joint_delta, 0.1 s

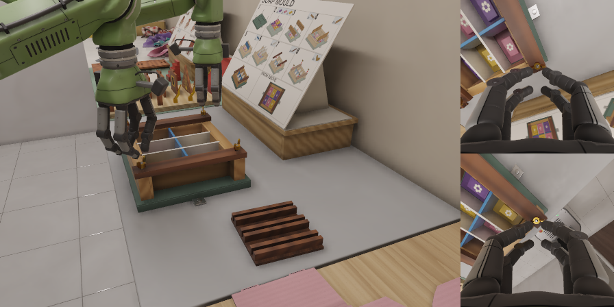R joints -17 -33 67 74 128 137 -79, 402 -98 123, 0 0 -100, -72 -69 0, 12, tips 18 -14 146, 18 14 147, -18 14 146, -18 -14 146. L joints -10 34 13 54 135 127 29, 624 103 124, 0 0 -100, 44 90 0, 14, tips 18 15 147, 18 -15 147, -18 -14 147, -18 14 147. Torso joints 790. Base. Camera 351 -714 407, 33 83 -45, 93 -37 -1

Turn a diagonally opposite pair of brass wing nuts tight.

R510456555471524467213499t500500500m500500500r500499500 L511506476524499505787499t501500500i500500500m500500500r500500500 B500500500
